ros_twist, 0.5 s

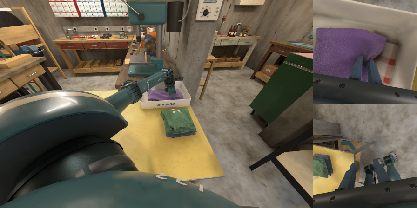R 341 -211 1018, 23 29 -93, -35 -87 -36, 42. L 637 413 852, 28 -17 -94, -67 -74 -7, 14. Base. Head 45 41. Camera 89 59 1340, 54 53 -66, 70 -71 0

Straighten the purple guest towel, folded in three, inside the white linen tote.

right_twist: {linear: {x: 0.000, y: 0.000, z: 0.000}, angular: {x: 0.00, y: 0.00, z: 0.00}}
right_gripper: {position: 0.042}
left_twist: {linear: {x: 0.007, y: 0.008, z: 0.001}, angular: {x: 0.00, y: 0.00, z: 0.00}}
left_gripper: {position: 0.005}
cmd_vel: {linear: {x: 0.000, y: 0.000}, angular: {z: 0.000}}
head: {pan: 0.00, tilt: 0.00}
